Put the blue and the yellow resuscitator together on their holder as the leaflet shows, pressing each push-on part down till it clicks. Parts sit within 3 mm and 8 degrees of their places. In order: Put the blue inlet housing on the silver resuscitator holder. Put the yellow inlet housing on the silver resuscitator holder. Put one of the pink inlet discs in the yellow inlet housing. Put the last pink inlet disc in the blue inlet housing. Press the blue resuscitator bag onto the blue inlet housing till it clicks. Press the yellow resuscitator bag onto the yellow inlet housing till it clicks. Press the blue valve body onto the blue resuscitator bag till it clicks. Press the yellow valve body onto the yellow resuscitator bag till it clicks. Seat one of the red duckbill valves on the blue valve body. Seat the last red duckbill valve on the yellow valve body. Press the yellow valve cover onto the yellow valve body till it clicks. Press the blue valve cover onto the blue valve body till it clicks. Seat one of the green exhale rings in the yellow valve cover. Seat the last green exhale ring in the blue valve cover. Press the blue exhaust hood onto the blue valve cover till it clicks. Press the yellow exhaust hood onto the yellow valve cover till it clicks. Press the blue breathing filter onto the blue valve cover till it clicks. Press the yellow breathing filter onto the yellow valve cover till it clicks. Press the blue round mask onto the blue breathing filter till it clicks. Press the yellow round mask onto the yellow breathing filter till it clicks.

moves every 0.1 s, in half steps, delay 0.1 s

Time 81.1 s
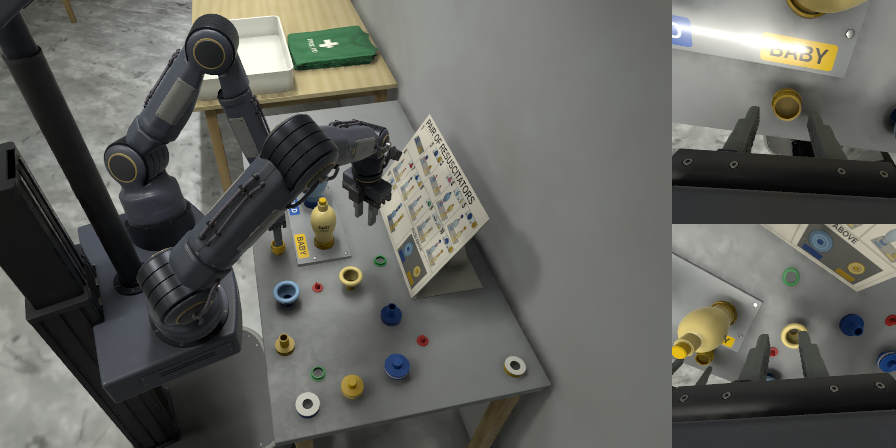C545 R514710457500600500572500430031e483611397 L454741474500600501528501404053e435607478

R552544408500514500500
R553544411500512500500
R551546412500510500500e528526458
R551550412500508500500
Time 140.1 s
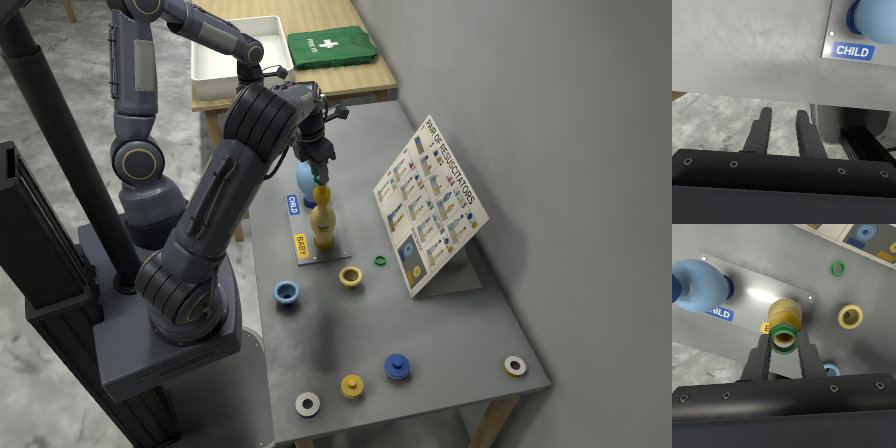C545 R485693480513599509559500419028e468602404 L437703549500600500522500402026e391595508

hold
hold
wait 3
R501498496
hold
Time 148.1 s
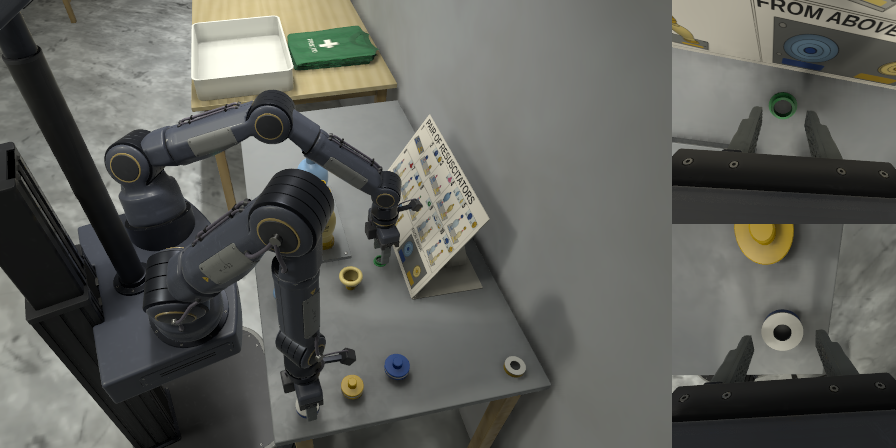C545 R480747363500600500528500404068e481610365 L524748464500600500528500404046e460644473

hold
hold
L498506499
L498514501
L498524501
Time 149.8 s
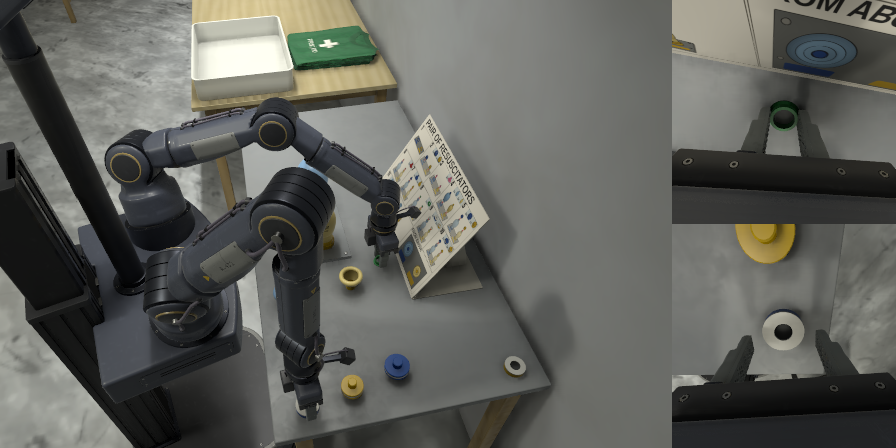C545 R480747363500600500528500404068e482610366 L524754465500600500528500404029e462648473

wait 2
L498486501
L495472503
L492446508
L486426515
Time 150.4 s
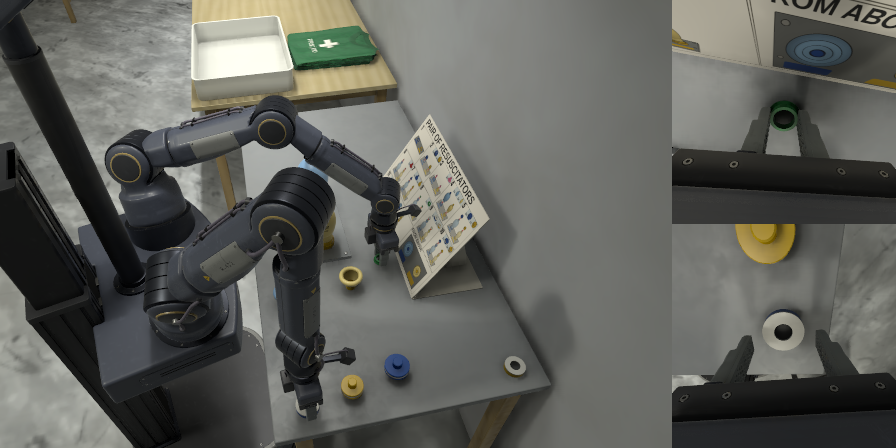C545 R480747363500600500528500404068e482610366 L524752465500600500528500404029e461646473

L476410527501498498500
L467408537501496498500
L461408545501496498500
L456414548501496498500
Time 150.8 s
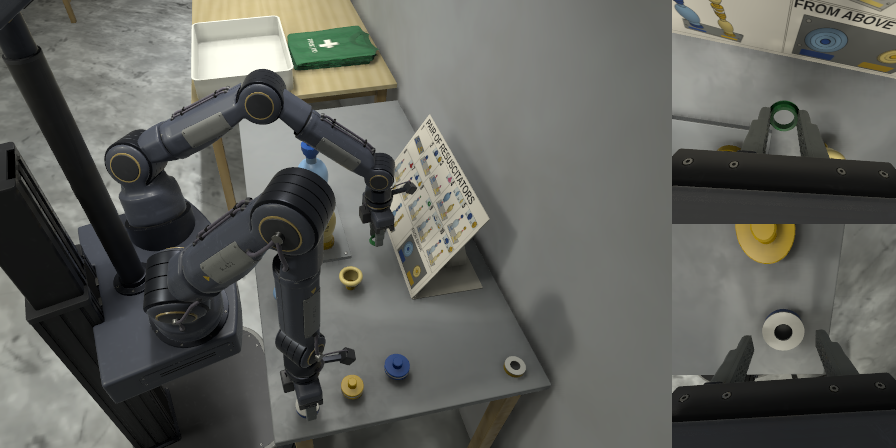C545 R480747363500600500528500404068e482610366 L520735470502600500529500404029e455631476

L455418552501496496500
L452416555501494496500
L449418557503494497500
L451418557504492495500
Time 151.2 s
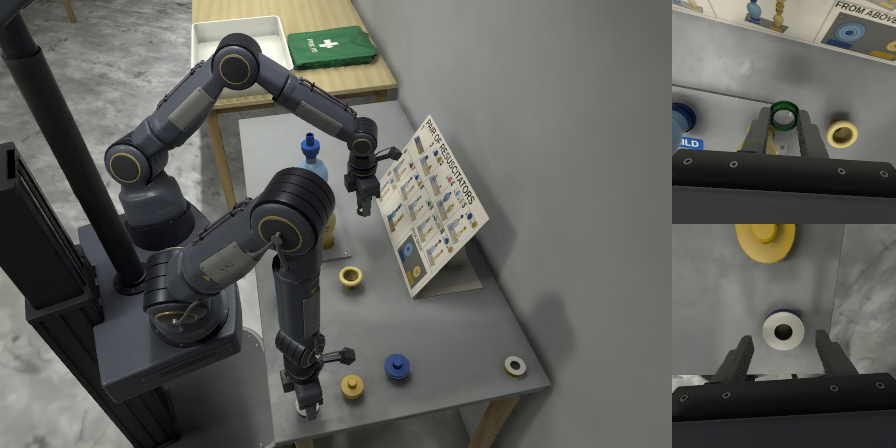C545 R480747363500600500528500404068e482610366 L511718480505600501532499405029e443615483

L452418555504492495500
L452418553502492494500
L454418554502494494500
L453420558504494495500
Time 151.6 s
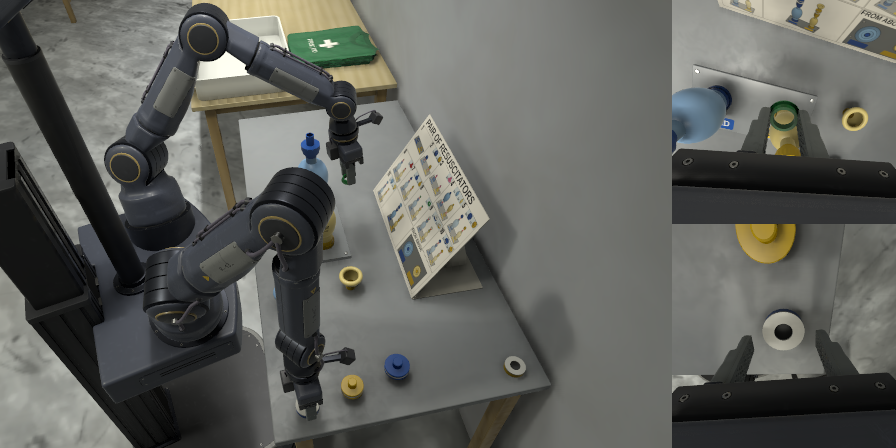C545 R480747363500600500528500404068e482610366 L501701491509600503538500407029e428603488

L448426562503494497500
L443436565501494496500
L440450569501494496500
L437462572503496497500
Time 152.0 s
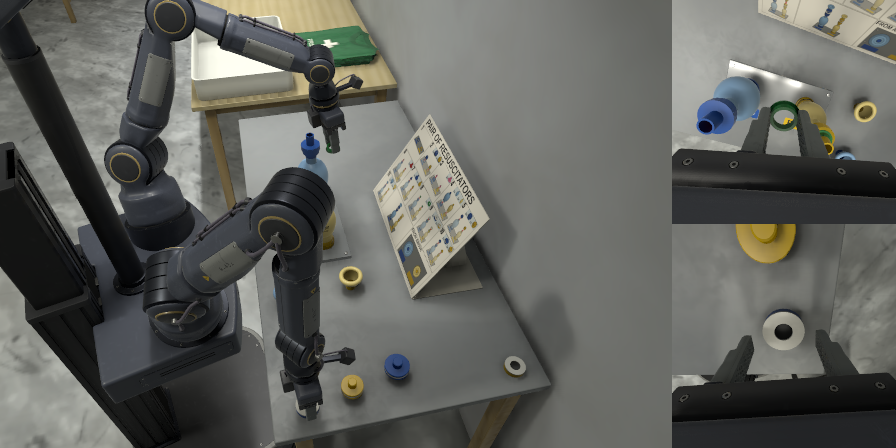C545 R480747363500600500528500404068e482610366 L491685504512599505541500409029e412595493

L442484567502496499500
L451504557501496498500
L464522542
L474530526
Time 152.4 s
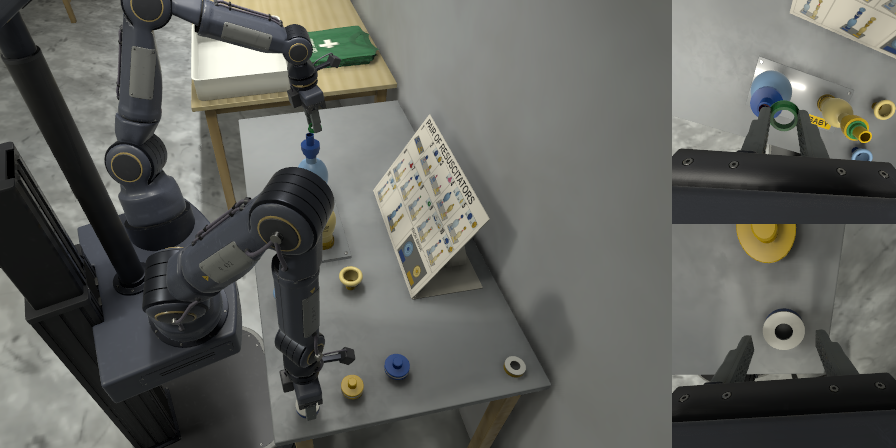C545 R480747363500600500528500404068e482610366 L480682518514599507544500410029e401593497

L486530513502500501500
L493522504
L498512501
hold
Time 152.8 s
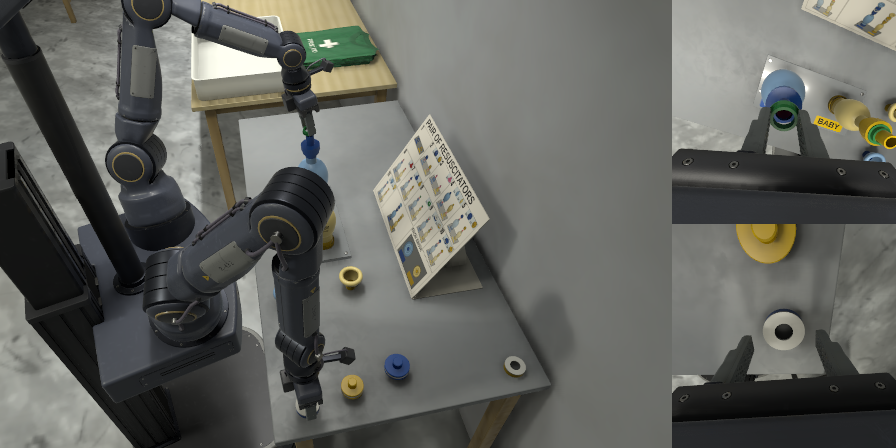C545 R480747363500600500528500404068e482610366 L476687521514599507544500410029e401593498

hold
hold
L498502499
L496506499
L496506499
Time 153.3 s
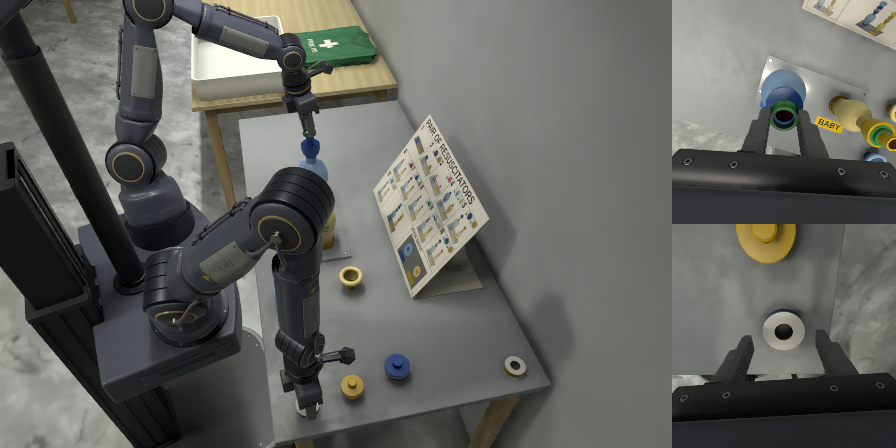C545 R480747363500600500528500404068e482610366 L476688521514599507544500410029e401593498

L498504499
L500502500
L501500502498500501500
L501500502496500507500
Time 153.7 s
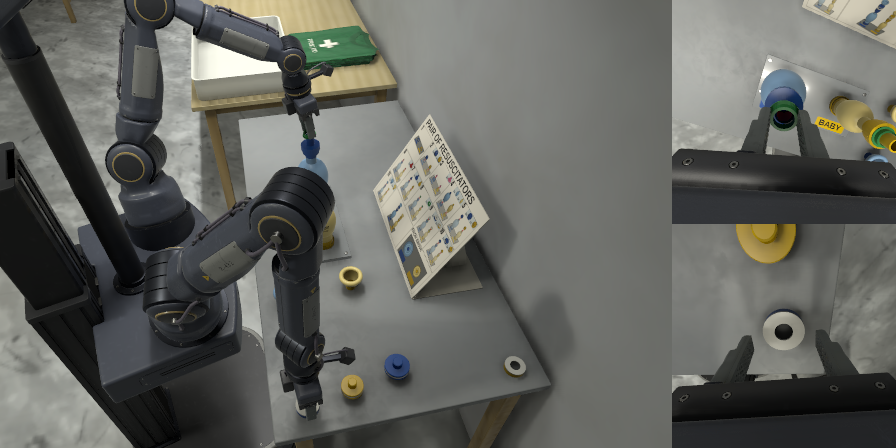C545 R480747363500600500528500404068e482610366 L476690521514599507544500410029e402594498

L500504500492500512500
L499506498491500516500
L496508499491500518500
L496508499494500515500
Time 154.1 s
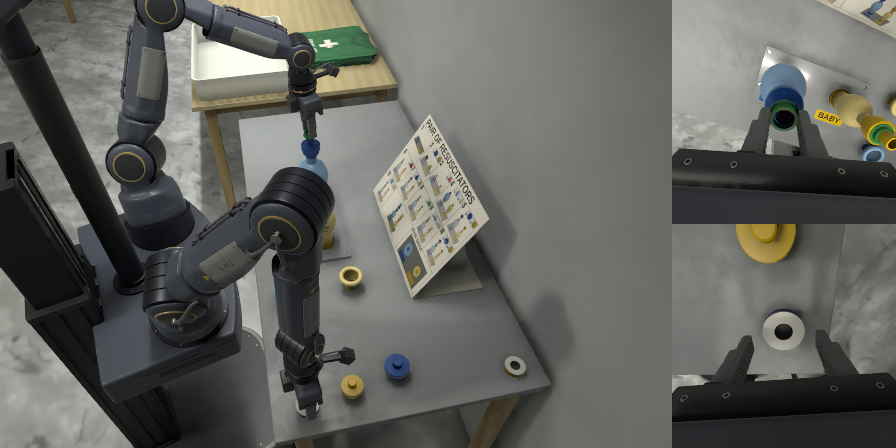C545 R480747363500600500528500404068e482610366 L477690521505600502545499410029e406595499

hold
hold
hold
L498498501
L498492501502500499500
